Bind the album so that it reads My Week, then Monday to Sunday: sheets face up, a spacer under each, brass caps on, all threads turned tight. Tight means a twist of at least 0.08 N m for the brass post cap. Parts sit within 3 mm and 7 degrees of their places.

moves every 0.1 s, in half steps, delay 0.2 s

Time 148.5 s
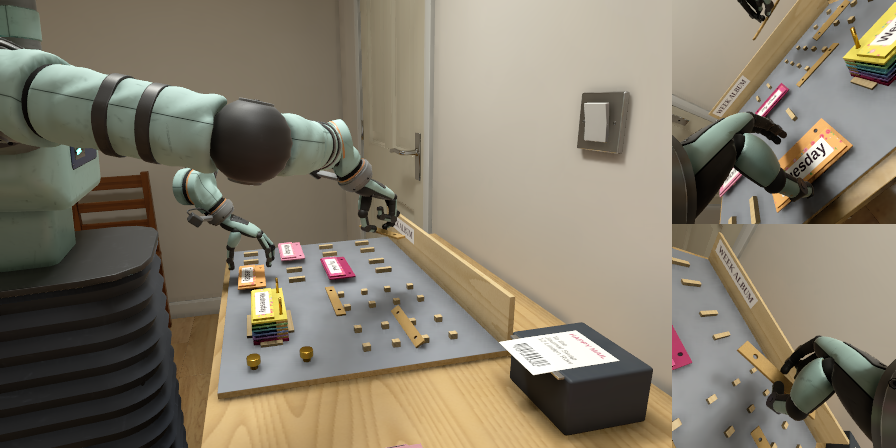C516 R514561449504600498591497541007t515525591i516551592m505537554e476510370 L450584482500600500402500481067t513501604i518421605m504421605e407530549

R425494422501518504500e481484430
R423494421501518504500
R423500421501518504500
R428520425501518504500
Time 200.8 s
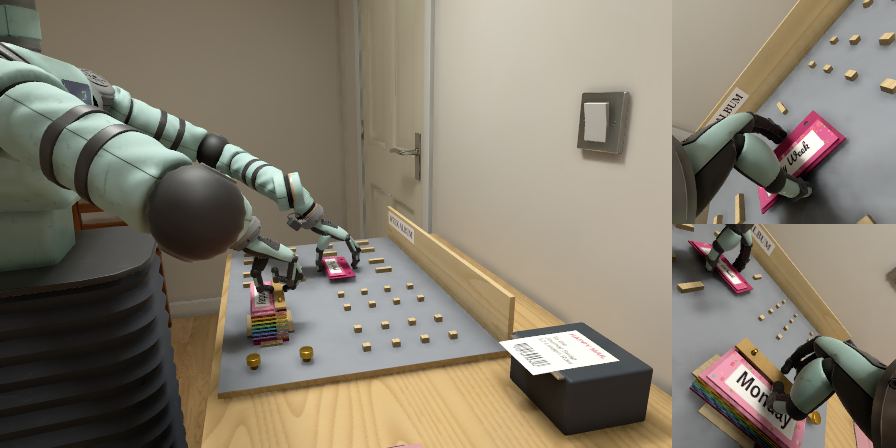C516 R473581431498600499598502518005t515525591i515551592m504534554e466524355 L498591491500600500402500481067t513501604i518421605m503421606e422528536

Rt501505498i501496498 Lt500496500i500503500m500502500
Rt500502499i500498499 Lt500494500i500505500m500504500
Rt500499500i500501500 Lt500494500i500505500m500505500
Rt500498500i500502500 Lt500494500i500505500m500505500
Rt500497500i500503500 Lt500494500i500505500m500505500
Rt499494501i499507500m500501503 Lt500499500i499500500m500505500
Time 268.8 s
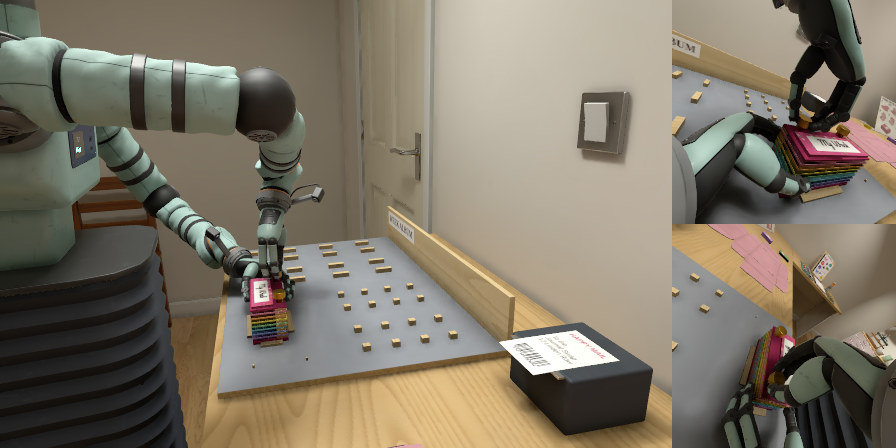C516 R470575443500600499450500413013t513526604i520552605m506552605e476500401 L465587445517534408402500482058t513496604i518426605m503426605e386558533

R499496498500602500500
R498496499500602500500
R499498498502602501500
R497498497502602501500e501500417
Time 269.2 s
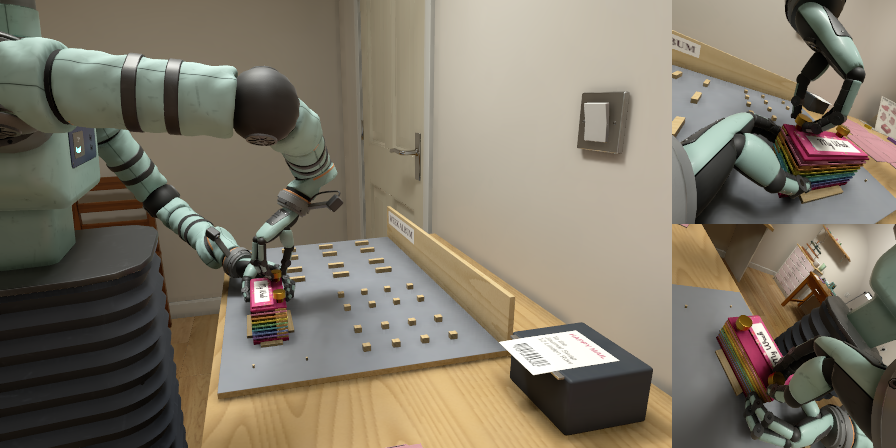C516 R470575444500600499406500467013t513526604i520552605m506551605e478501388 L465587445517534408402500482058t513496604i518426605m503426605e386558533

R497496497500604500500
R497496497500604500500
R497498497502602499500e488480426
R496498499502598499500
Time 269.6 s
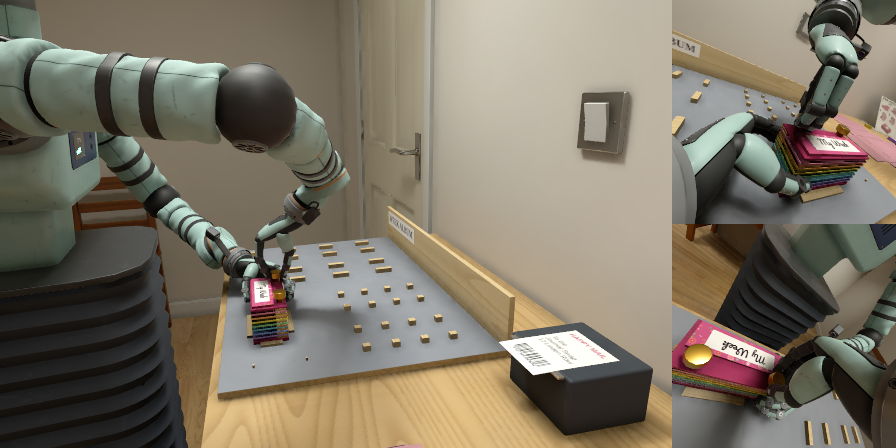C516 R470575443500600499411500545013t513525604i520552605m506551605e477500370 L465587445517534408402499482058t513496604i518426605m503426605e386558534

R496496499500580500500
R496498499500560500500
R498498499501552498500t502516495
R496498499501550498500e503448520
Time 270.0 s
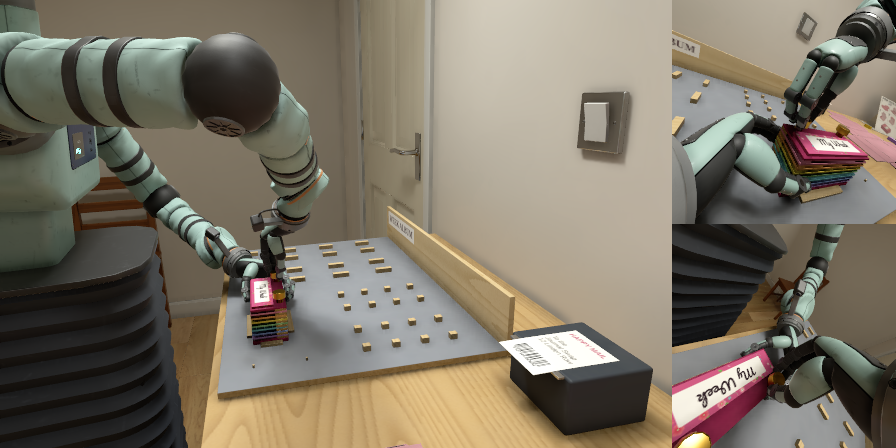C516 R470575443500600499459501591013t513526604i520552605m506551605e476492362 L465587445517534408402500482058t513496604i518426605m503426605e386558534

R492498500499548502500
R491498502501546502500e488558455
R496498499500548500500e480590440
R499498498501552498500
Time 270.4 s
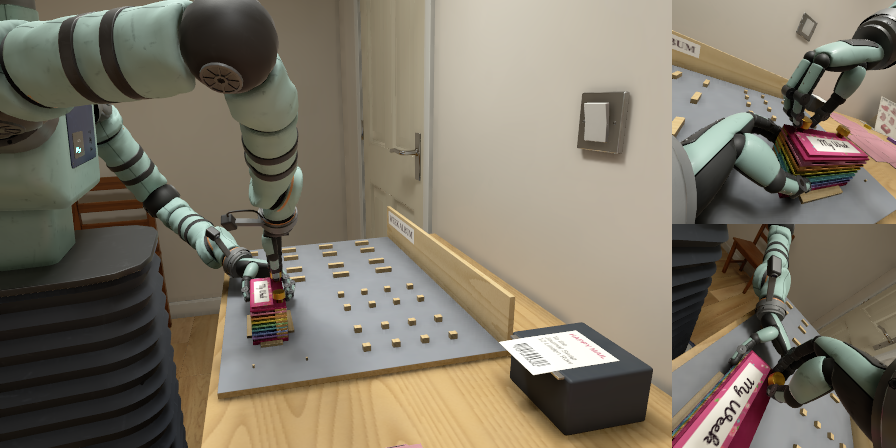C516 R470575443499600500495500600013t513525604i520551605m506551605e475491359 L465587445517534407402500482058t513496604i518426605m503426605e386558533

R498500499499570498500t504517495m499492497
R498500501498592499500
R498498501501604498500 Lt500499500
R498498501501606498500
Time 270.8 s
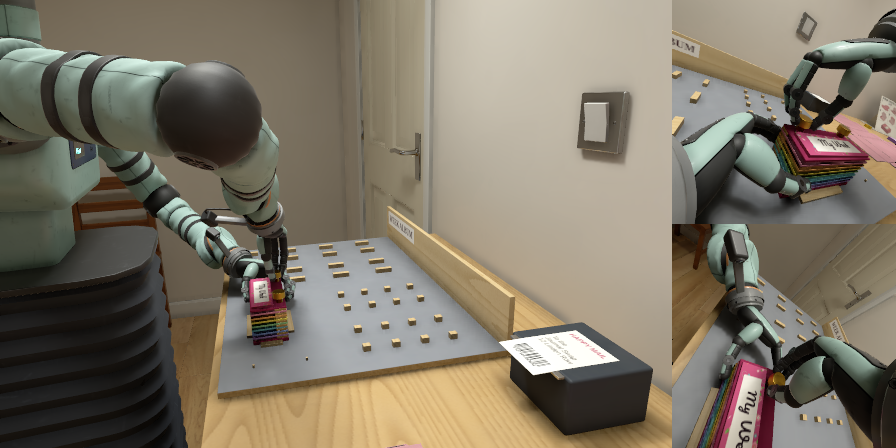C516 R470575443499600499542501591013t513525604i520551605m506551606e471508353 L465587445517534408402500482058t513496604i518426605m503426605e386558534

R496498499501606498500
R496498499499604498500e496566580
R498496501499568498500
R497496503499526498500
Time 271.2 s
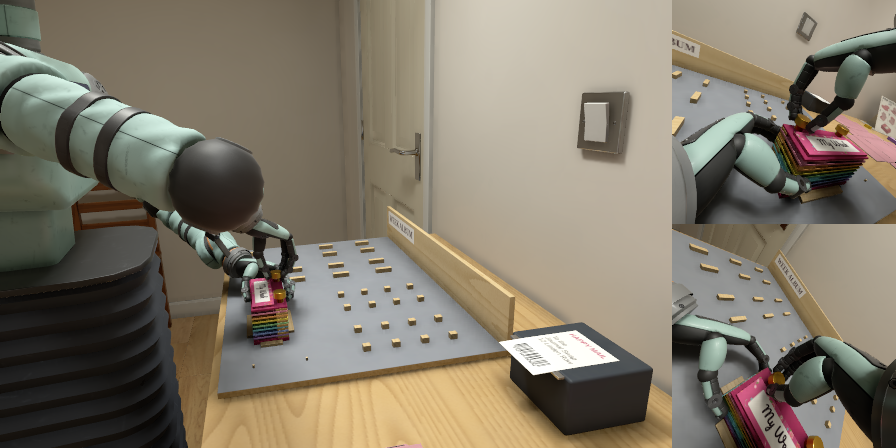C516 R470575443499600501595500532013t514526604i520552605m505551606e470524366 L465587445517534408402500482058t513496604i518426605m503426605e386558534

hold
hold
hold
hold
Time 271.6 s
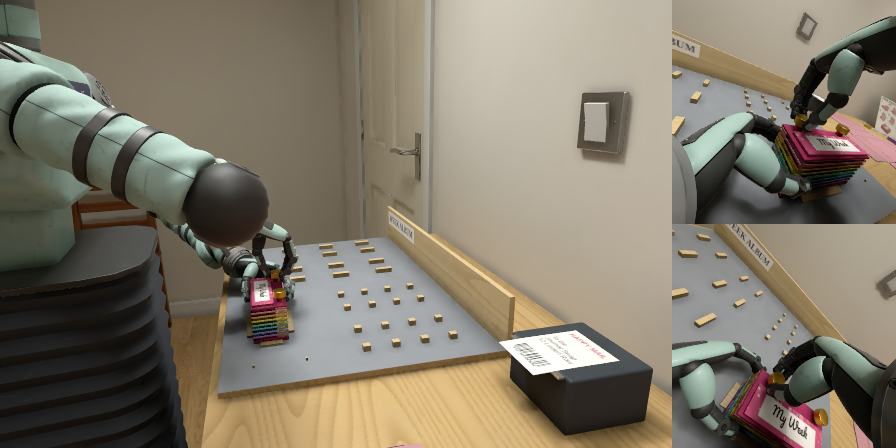C516 R470575443500600501599499511013t514526604i520552605m505551606e470526369 L465587445517534408402500482058t513496604i518426605m503426605e386558533

R498498501498498501500t501513496i499493498m500493497
R498498501498494501500t500506499i500497499m500497499
R498496499498490499500t500499500i500501500m500501500
R498498499498482499500t500499500
R498498499498450499500t500499500i500502500m500502500
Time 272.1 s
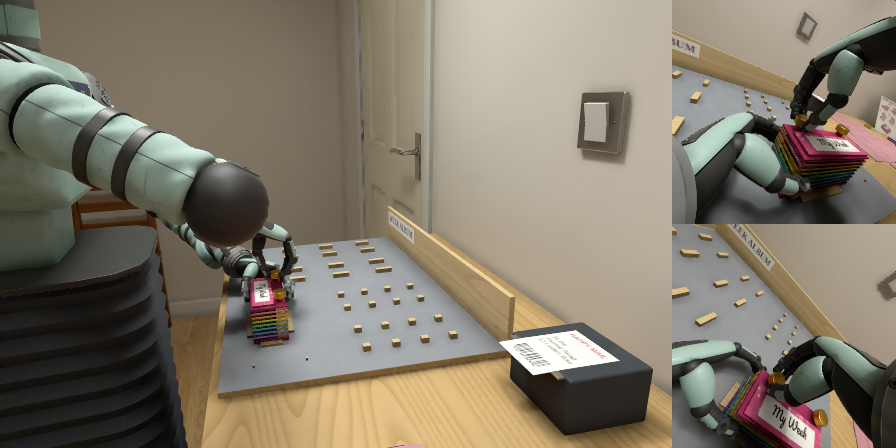C516 R470575443500600501599500514014t514525605i520553605m505552606e470526369 L465587445517534408402500482058t513496604i518426605m503426605e386558533

R498498499499416502500t500498500i500502500m500502500
R496498499499402502500t500496500i500505500m500505500e503436432
R497496497500398500500t499492499i500506500m500508499
R499496498500396500500t499495500m500506499
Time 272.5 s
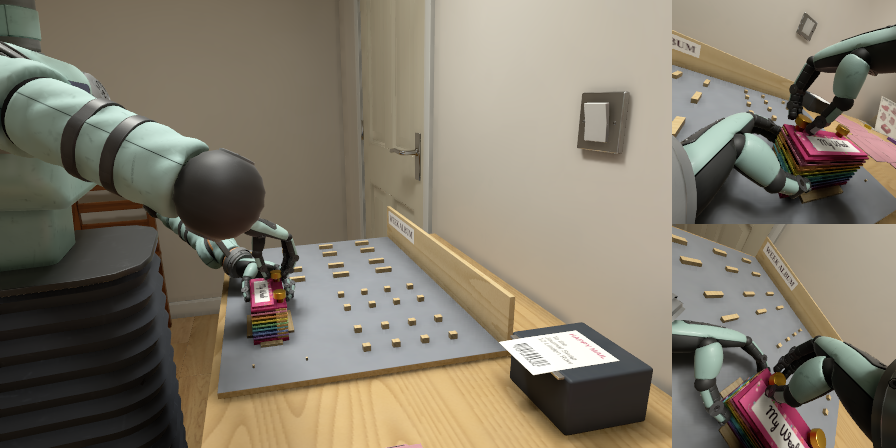C516 R470575443500600499583501556019t514523605i520555606m505555606e470517357 L465587445517534408402500482058t513496604i518426605m503426605e386558534

R500496500500400500500t499498500
R500496500501418502500e519420514
R500496500501434502500e523416536
R498496501499440502500m500499500
